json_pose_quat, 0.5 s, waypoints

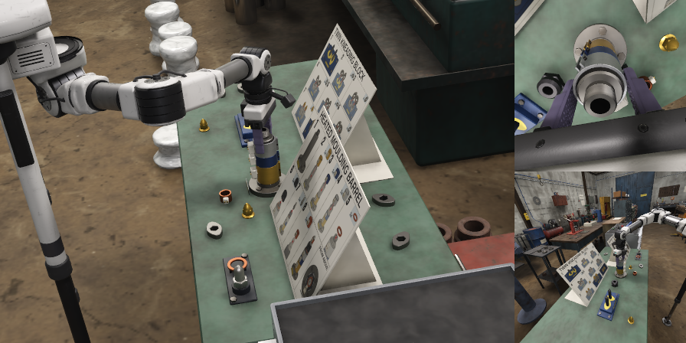R 679 -99 134, 1 -1 -100, -63 -78 0, 56. Base. Camera 128 -1751 1166, 25 80 -54, 93 -36 -10
{"arm": {"position": [0.679, -0.099, 0.134], "rotation": [0.002, 0.942, -0.335, 0.004], "gripper": 0.056}, "base": [0.000, 0.000, 0.000]}

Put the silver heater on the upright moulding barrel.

{"arm": {"position": [0.680, -0.100, 0.132], "rotation": [0.002, 0.942, -0.336, 0.004], "gripper": 0.070}, "base": [0.001, 0.000, 0.000]}
